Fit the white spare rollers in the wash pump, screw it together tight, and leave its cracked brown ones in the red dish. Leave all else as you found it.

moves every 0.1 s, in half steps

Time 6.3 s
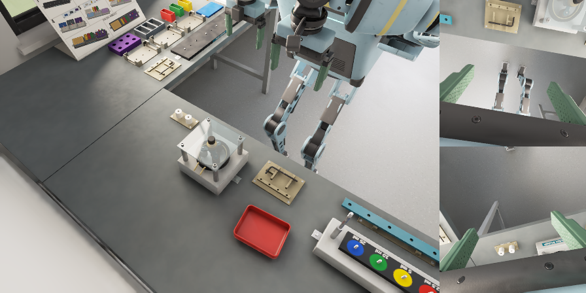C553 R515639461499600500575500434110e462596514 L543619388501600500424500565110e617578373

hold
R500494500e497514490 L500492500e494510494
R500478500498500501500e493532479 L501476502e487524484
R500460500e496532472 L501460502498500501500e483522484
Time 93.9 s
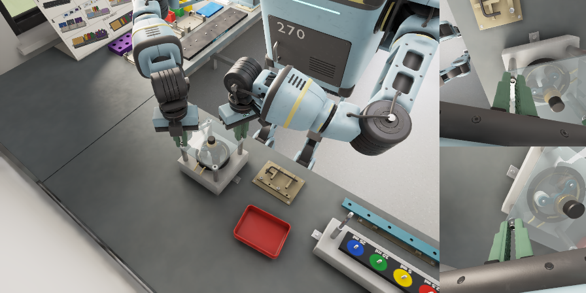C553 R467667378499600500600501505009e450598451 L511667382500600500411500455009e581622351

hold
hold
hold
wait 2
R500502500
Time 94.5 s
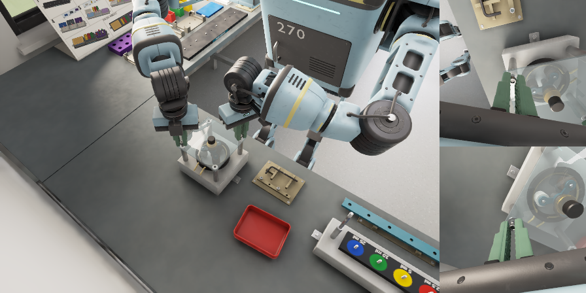C553 R467666378499600500600501505009e450598451 L511667383500600500411500455009e581622351

hold
L500502500
hold
hold
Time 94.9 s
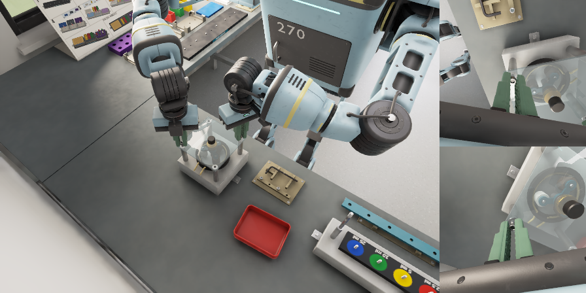C553 R467666378499600500600501505009e450598451 L511667383500600500411500455009e581622351

R500490500 L500488500
R503478501500502500500 L500476500500502500500
R504468503500506500500 L503466494500512500500e501474493
R507466508502516499500 L507464480500528500500e509464486
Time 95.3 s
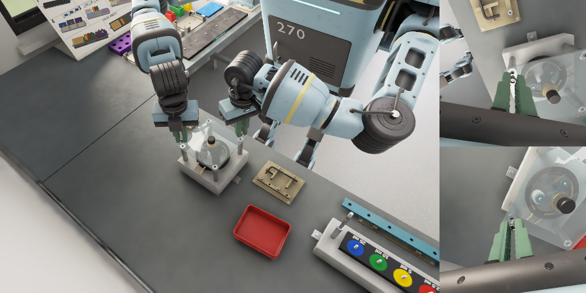C553 R468661379499600500600501501009e450596452 L512661381500600500408500461009e581619350

R512474514500542500500 L512476459500556500500e525440475
R520488521500566500500 L520494444500582500500e537438471
R525496525500576500500 L528506437500594500500e545466474
R526498527502580499500e495486512 L534514441502598499500e547494477
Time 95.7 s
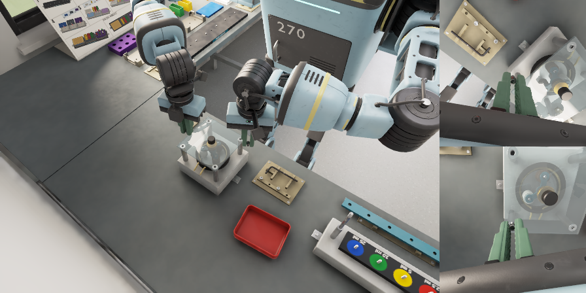C553 R472659383499600500589501454009e449593454 L517661369500600500402500522009e588609345

R526498527502584499500e495484512 L538520448500602500500e549504481
R526498527500584500500 L543528457500604500500e550508482
R529498528500584500500 L547536465499606498500e551520486
R529498528500586500500 L551540468497606499500
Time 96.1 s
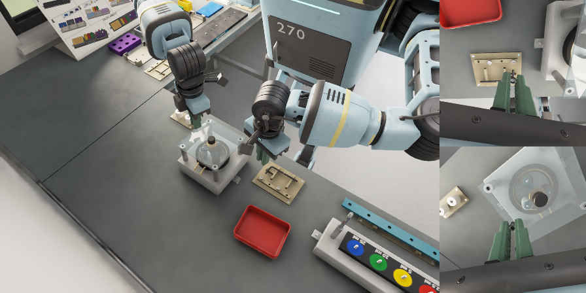C553 R479658389499600501543501410009e447590457 L527667360501600500447500585009e599611341

R528496526500586500500 L554542469498606501500
R527498529500586500500 L555544471500606500500
R519500519500560500500 L555544471502606499500
R507500508500524500500 L552544470500604500500e554502494
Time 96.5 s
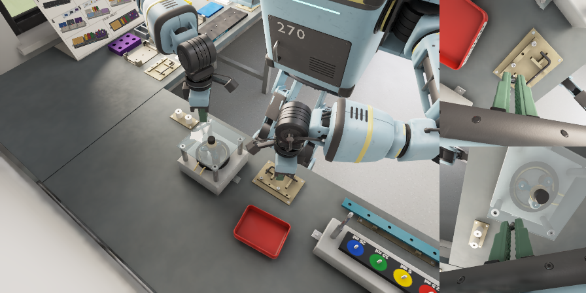C553 R483658394499600500493500400009e447589459 L539677354500600500524499597009e612615339

L544546476500588500500e542502498
R500500500 L532546483499562498500
L518548491499536498500
L507550496500514500500
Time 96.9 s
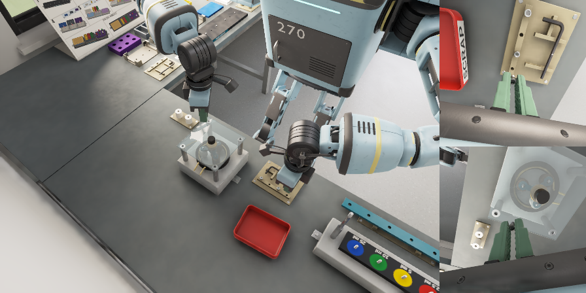C553 R483658394499600501493500400009e447589459 L545688351501600500561499579009e619617339

L501534497
L500512500
hold
hold
hold
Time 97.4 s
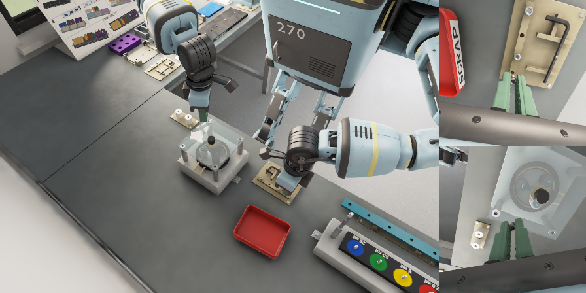C553 R483658394499600501493500400009e447589459 L545691351501600500561499579009e619619339

L502510499
L502520499
L500520500
L496512500
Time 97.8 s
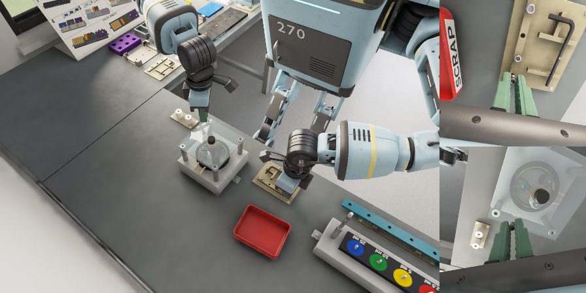C553 R483658394499600501493500400009e447589459 L545694351501600500561499579009e619620340

L496508502
hold
L501502502
hold
hold
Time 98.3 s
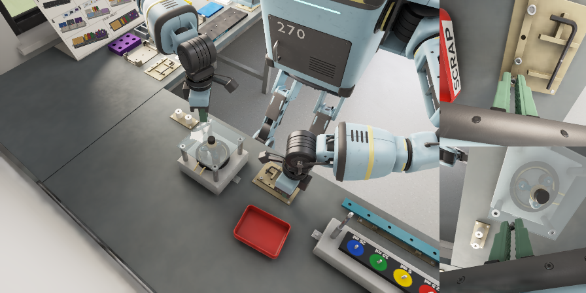C553 R483658394499600501493500400009e447589459 L545695351501600500561499579008e618621340

hold
L500504500
L500506500500500500510
hold
L499502498
